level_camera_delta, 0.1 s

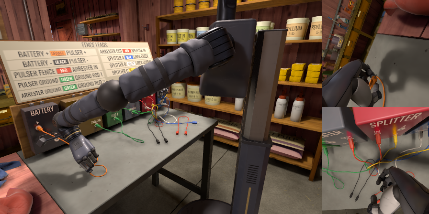R -12 277 1086, -4 48 -87, -12 87 49, 16, tips 17 25 106, 17 69 108, 7 43 74, -10 41 66, -22 39 59. L -282 451 602, 32 93 20, -53 0 85, 0, tips 19 -36 106, 19 -55 107, 7 -46 62, -10 -44 56, -22 -42 51. Base. Camera 471, -1 31 95, 100 2 0

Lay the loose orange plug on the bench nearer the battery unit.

R500500500500500500501t500500500i500501500m500500500r500500499l500500500 L487513488500495500501t503480488i504518487m500500500r500500500l500500500 B500500500
